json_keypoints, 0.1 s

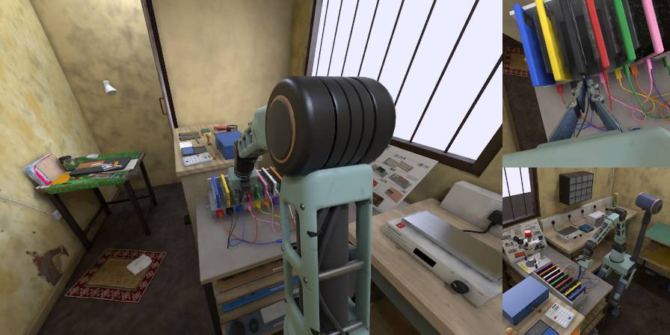R 559 -25 931, 36 0 -93, 0 -100 0, 6. Base. Camera 4 107 1390, 83 -27 -48, -31 -95 0
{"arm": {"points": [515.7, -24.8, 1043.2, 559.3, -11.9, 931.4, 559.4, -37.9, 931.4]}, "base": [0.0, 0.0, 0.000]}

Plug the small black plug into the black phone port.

{"arm": {"points": [529.6, -24.7, 1042.4, 575.1, -14.8, 931.4, 575.2, -34.8, 931.4]}, "base": [-0.2, 0.0, 0.000]}
